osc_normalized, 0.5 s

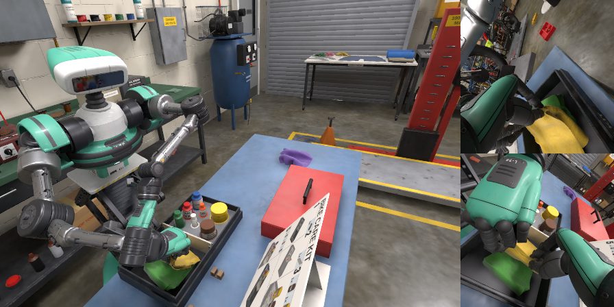R 569 -183 91, -14 2 -99, -12 99 3, 0, tips 17 38 125, 22 50 126, 6 46 124, -10 43 56, -22 42 51. L 491 -192 92, 32 1 -95, -10 99 -2, 0, tips 12 -36 125, 18 -47 124, 7 -48 126, -10 -43 56, -22 -42 51. Base. Camera 979 -441 663, -51 70 -49, 83 56 -5

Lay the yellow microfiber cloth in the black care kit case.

[0.013, -0.135, -0.173, 0.000, 0.000, 0.000, 1.00, 0.000, 0.000, 0.000, 0.000, 0.000, 0.000, 0.000, 0.000, 0.000, 0.000, 0.000, 0.000, 0.000, 0.000, 0.000, 0.019, -0.132, -0.170, 0.000, 0.000, 0.000, 0.99, 0.000, 0.000, 0.000, 0.000, 0.000, 0.000, 0.000, 0.000, 0.000, 0.000, 0.000, 0.000, 0.000, 0.000, 0.000, 0.000, 0.000, 0.000]
